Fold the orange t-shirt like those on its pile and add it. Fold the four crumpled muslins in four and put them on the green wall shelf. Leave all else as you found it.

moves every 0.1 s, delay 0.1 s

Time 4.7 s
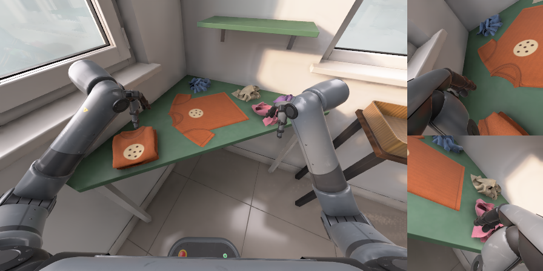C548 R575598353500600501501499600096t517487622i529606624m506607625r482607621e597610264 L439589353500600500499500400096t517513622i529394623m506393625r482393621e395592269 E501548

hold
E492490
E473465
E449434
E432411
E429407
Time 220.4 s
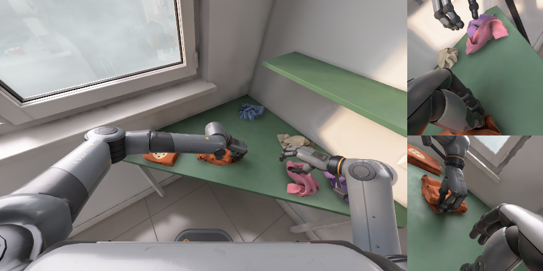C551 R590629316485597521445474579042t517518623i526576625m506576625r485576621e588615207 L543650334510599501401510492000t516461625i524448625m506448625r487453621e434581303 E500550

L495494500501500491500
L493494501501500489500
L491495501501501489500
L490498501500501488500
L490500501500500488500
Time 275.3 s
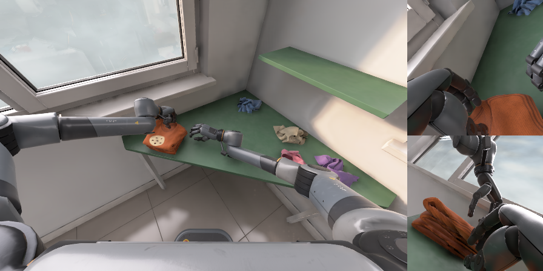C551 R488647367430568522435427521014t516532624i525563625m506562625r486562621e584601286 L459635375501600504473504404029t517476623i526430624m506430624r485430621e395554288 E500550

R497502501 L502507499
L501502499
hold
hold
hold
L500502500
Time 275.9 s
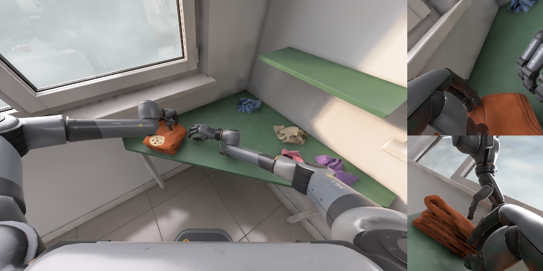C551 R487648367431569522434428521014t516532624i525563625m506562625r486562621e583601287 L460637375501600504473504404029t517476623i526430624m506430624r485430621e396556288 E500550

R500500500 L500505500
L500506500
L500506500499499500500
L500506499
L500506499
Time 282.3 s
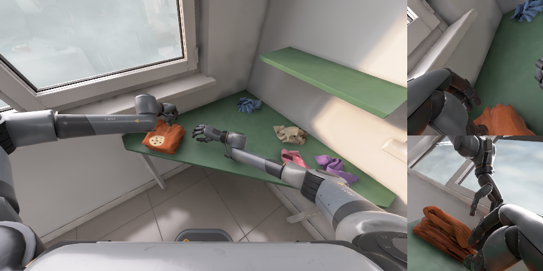C551 R493645364427564524439423520015t516531624i525563625m506562625r486563621e590602281 L461627375502600507474507404032t517478623i526430625m506429624r485429621e394551286 E500550

R516491493498508495500 L504496497502503499500
R521488491497510494500 L505495496502503499500i500499500
R525485488497512493500r500502500 L505494496503504499500
R528485487496514492500 L506494496503505499500
R528486487496514492500 L506494495503506499500
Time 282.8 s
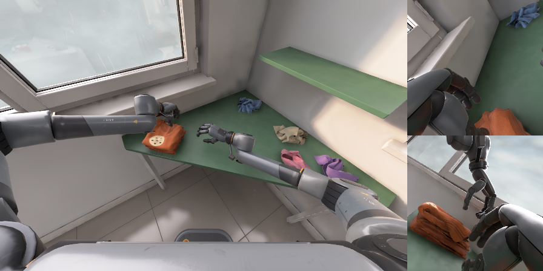C551 R504639359440573533437431535031t516523624i526570625m506570625r485571621e605599269 L463625373504599511468511406041t516482623i526424625m506424624r485424621e393551285 E500550

R528487487495514493500 L506494495503506499500
R528488487495515494500 L506495495503506498500
R528490487495515494500 L507495495504506498500
R528493487495515494500 L507496494504506498500
R528494487495515494500 L507496494504506498500
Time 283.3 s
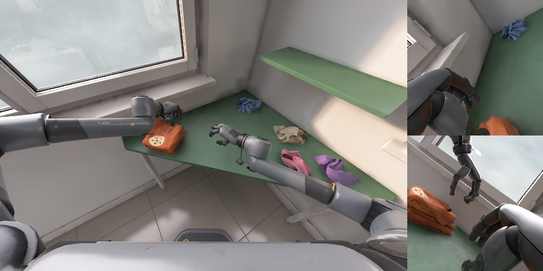C551 R520633353460583540442444559031t516523624i526570625m506570625r485571621e616595255 L467622371508598517458518411041t516482623i526424625m506424624r485424621e391552282 E500550

R528496486494515495500 L508496494503506498500
R529497486494516496500e511492478 L508496494503507498500
R529497486495516496500 L508496495504507497500
R528497486495516497500 L508496495504507497500
R528497486494516497500 L508497494504507497500
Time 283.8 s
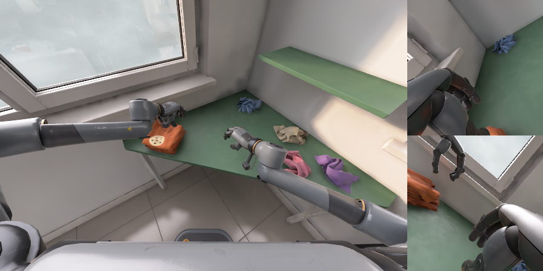C551 R537631345479589540458455579031t516523624i526570625m506570625r485571621e621591243 L471619368514596522449526418041t516482623i526424625m506424624r485424621e389553280 E500550

R528498486494516497500 L508497493504507497500
R528499486494516498500 L509497493504507497500
R529499486494516498500 L509497494504507496500
R528499486494517498500 L509498493504508496500
R527499486495517498500e504491487 L509498493504508496500
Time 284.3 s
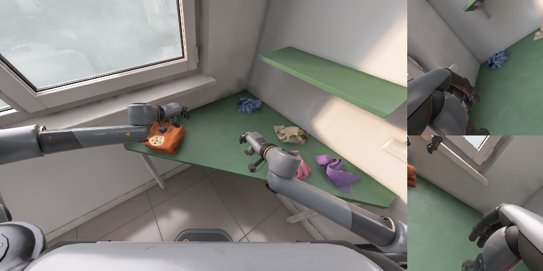C551 R553630338493594534483465592031t516523624i526570625m506570625r485571621e624586233 L476618365523593527440536428041t516482623i526424625m506424624r485424621e387557277 E500550

R527499486495516499500 L510498493504508496500
R528499485494516500500 L511499493504508496500
R528500485494517500500 L512498493504508496500
R527501485494517500500 L512498493504509495500
R526502485494517500500 L512499492503509495500
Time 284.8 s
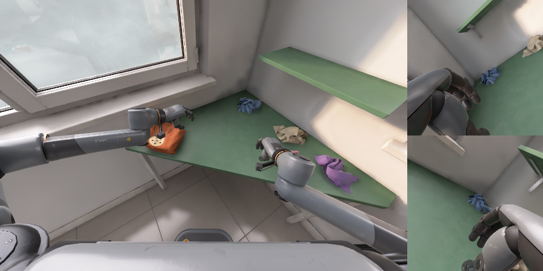C551 R569630329503597525513475596031t516523624i526570625m506570625r485571621e626582226 L483616361534589530433545442041t516482623i526424625m506424624r485424621e387563275 E500550

R526503486495516500500 L512499492503510494500
R526505486495516501500e500496489 L514499492504510494500
R525508485495517502500e499498489 L516500491504511494500
R525509484495517501500e498501488 L517499491504511493500
R524510484495516501500e497502488 L516499491504511493500
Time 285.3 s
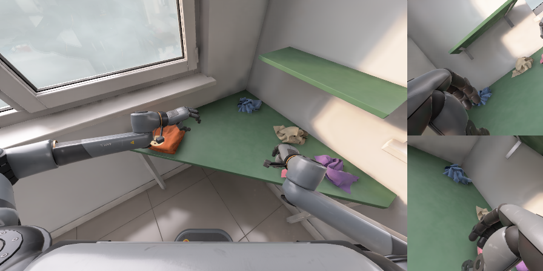C551 R583632321506599514543484589031t516523624i526570625m506570625r485571621e625581219 L491616357549582529429557459041t516482623i526424625m506424624r485424621e389570276 E500550

R522510485496515502500 L515500491503510493500
R519509487497513502500 L514500493502509494500
R514507490497510501500 L511500495502507495500
R509505494498507500500 L508500496501505497500
R505503497 L504500498500503498500
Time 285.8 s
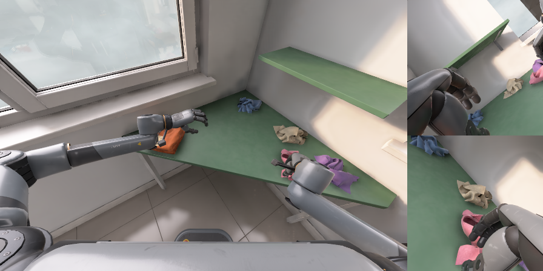C551 R593637314505600507563491577031t516523624i526570625m506570625r485571621e623582214 L499615353562575524430566474041t516482623i526424625m506424624r485424621e392574278 E500550

R502501498500501500500 L501500499500501499500
hold
hold
R502503502499502500500t501504500i500498500m500497500r500498500
R504507504499503501500t501506500i500496500m500495500r500495500
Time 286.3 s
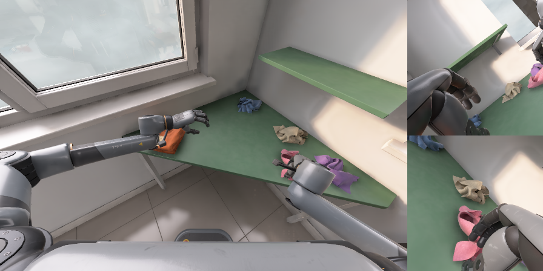C551 R594637313506600506565492576031t516523624i526570625m506570625r485571621e623583214 L499615353563574523430567475041t516482623i526424625m506424624r485424621e392575278 E500550

R507511506498505502500i500496500
R509515506497507502500t500504499i500498500m500499500
R509519506498507502500t500509498i500495499m500498499e498510509
R509522506498507502500t499500500i500499500m500499500r500499500
R507522505498506502500
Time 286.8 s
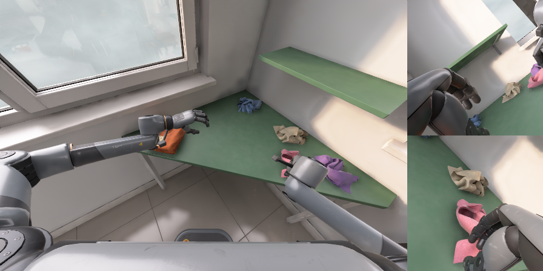C551 R598645316503600502573497568016t517532623i525565624m506565624r486566621e622588218 L499615353563574523430567475041t516482623i526424625m506424624r485424621e392574278 E500550

R504519504499504502500t500496501
R502515502t500498500m500501500
R502510501500501500500
R501505500
hold
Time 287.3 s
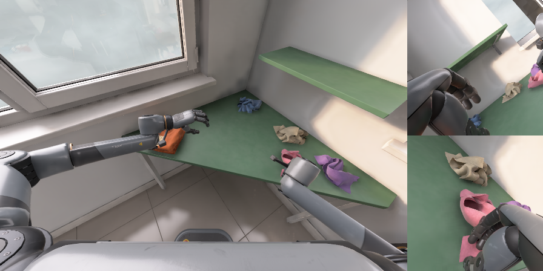C551 R600653317501600500577500564021t517529623i525565624m506566624r486566621e620592219 L499615353563574523430567475041t516482623i526424625m506424624r485424621e392574278 E500550

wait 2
R500501500
R500502500
R500503500
R500503500
hold
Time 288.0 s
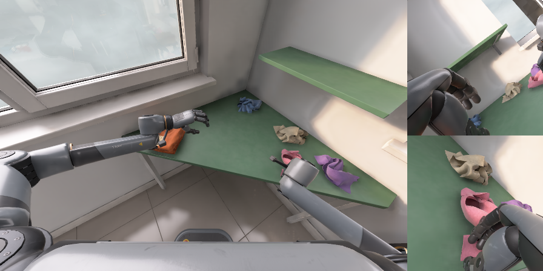C551 R600655317501600500577500564021t517528623i525565624m506566624r486566621e619592219 L499615353563574523430567475041t516482623i526424625m506424624r485424621e392574278 E500550

hold
Rt500502500i500498500m500498500r500498500
Rt500504500i500496500m500496500r500496500
Rt500504500i500496500m500496500r500496500
Rt500504500i500496500m500496500r500495500
Rt500504500i500496500m500496500r500495500
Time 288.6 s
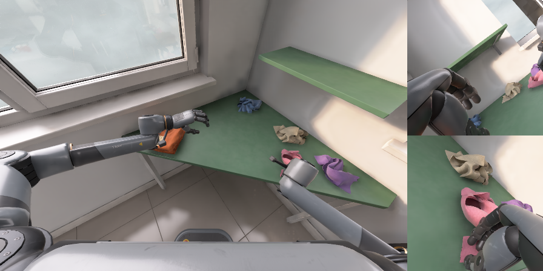C551 R600655317501600500577499564013t517532623i525561625m506561624r486561621e619592219 L499615353563574523430567475041t516482623i526424625m506424624r485424621e392574278 E500550

Ri500495500m500496500r500495500
Rt500504500i500495500m500496500r500495500
Rt500504500i500495500m500496500r500495500
Rt500504500i500495500m500496500r500495500
R500502500t500504500i500495500m500496500r500495500
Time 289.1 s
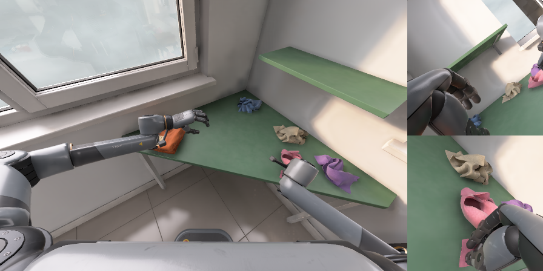C551 R600655317501600500577499564000t517538623i524554625m506555624r487553621e619592219 L499615353563574523430567475041t516482623i526424625m506424624r485424621e392574278 E500550

Rt500504500i499495499m500496500r500495500
Rt500504500i500494499m500496500r500496500
R500503500t500505500m500496500
Rt500506500m500496500
Rt501508498m500499500r500499500
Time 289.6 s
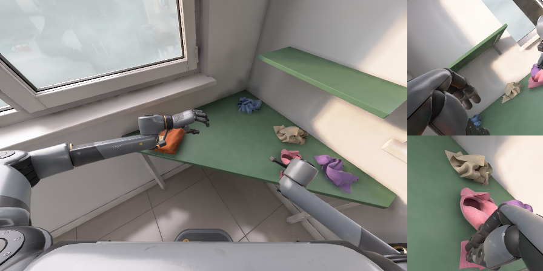C551 R600655318501600500577499564000t516540625i524551625m506550625r487548621e619592220 L499615353563574523430567475041t516482623i526424625m506424624r485424621e392574278 E500550

Rt503518493i499489496m500496498
Rt504528487i499483492m500493496
Rt505531485i498480491m500491496
Rt505529486m500492496
hold
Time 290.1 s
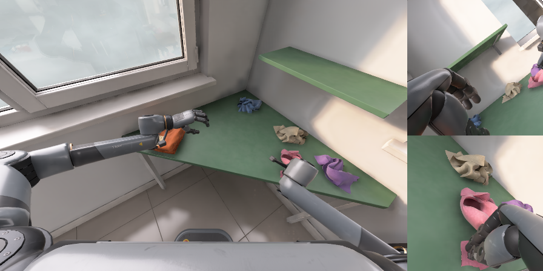C551 R600655318501600500577499564000t515544623i524550625m506549624r487547621e619592220 L499615353563574523430567475041t516482623i526424625m506424624r485424621e392574278 E500550

hold
R500503499
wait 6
R499497500501499499500
R498493500
R498486500502498498500
R497481500504497496500
